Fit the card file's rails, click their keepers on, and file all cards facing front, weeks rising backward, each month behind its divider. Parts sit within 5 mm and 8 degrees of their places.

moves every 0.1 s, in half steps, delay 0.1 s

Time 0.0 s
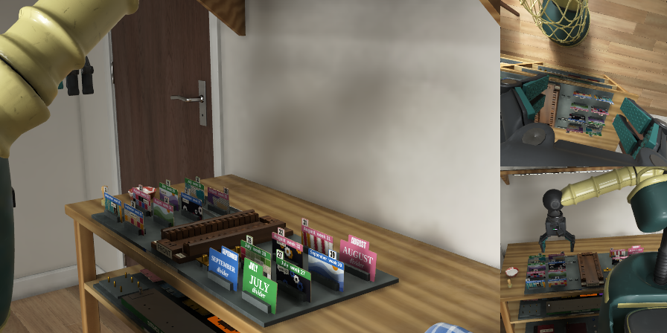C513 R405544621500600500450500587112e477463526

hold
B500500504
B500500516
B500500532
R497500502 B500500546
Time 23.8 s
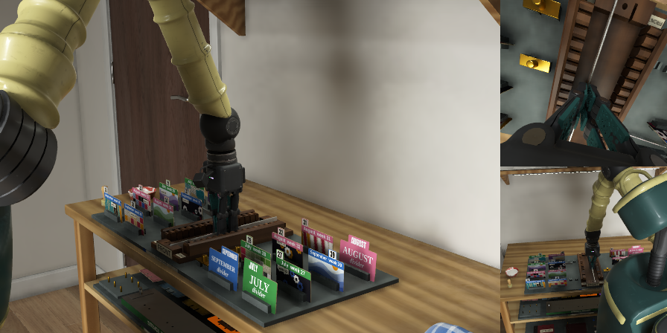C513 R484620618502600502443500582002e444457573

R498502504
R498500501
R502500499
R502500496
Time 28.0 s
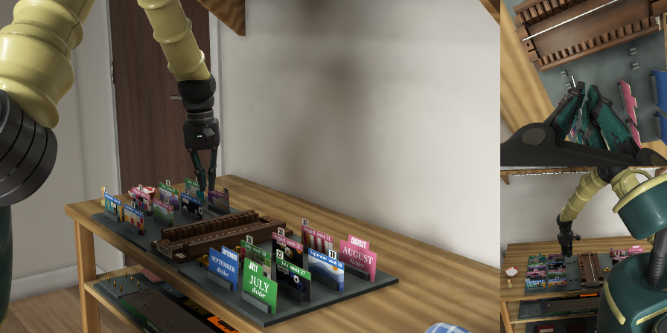C513 R472603654507600502400507497008e439457575

R482502550501466497500
R482500550501466497500
R483500551501466497500
R481502552501466497500
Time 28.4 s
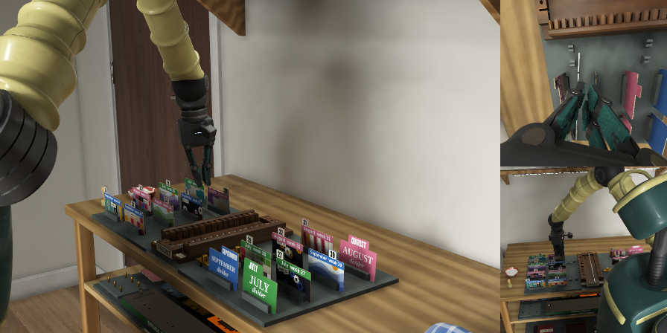C513 R468604666508600504405509471008e441462579

R480502558499470498500
R478504559499478498500e518534521
R484502541502488499500e518524513
R492500521e506512506
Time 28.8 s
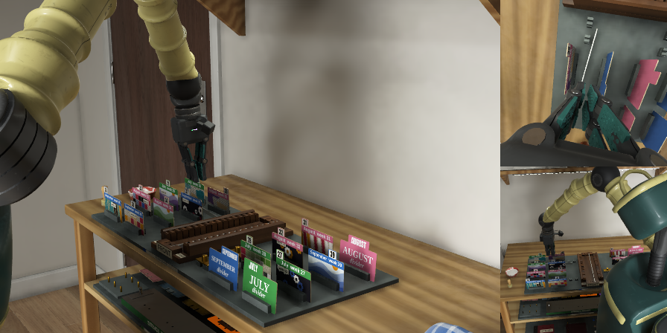C513 R464605678509599505413510452008e444469583

Re499504503
hold
hold
hold
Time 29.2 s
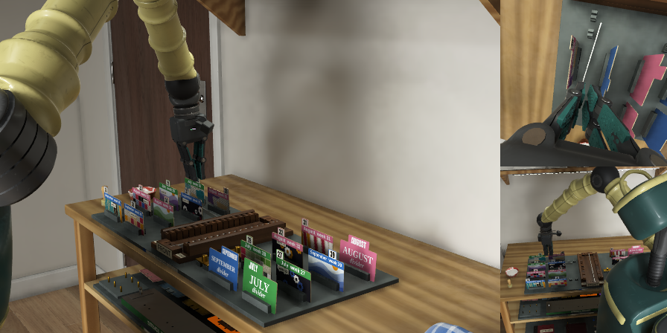C513 R463604680509599506413510452008e444470584

R504518502
R505538504499500498500
R506556506497500499500
R505560504
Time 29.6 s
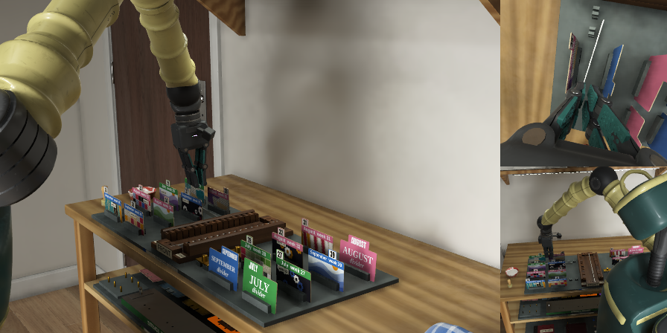C513 R464612680509599505413510452008e445475587

R504556502
R504542502
R503532501
R503526501
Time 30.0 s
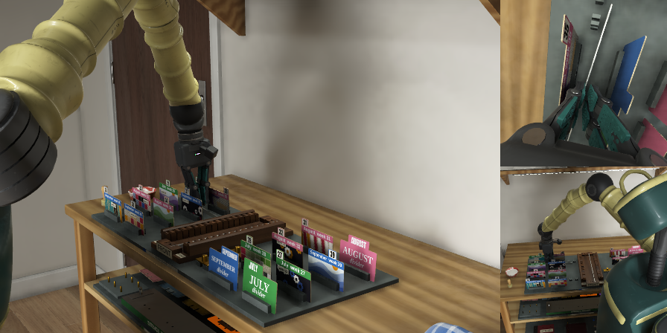C513 R465621681509600504413510452008e446481590

R503520501
R500516500
R500510500
R500502500
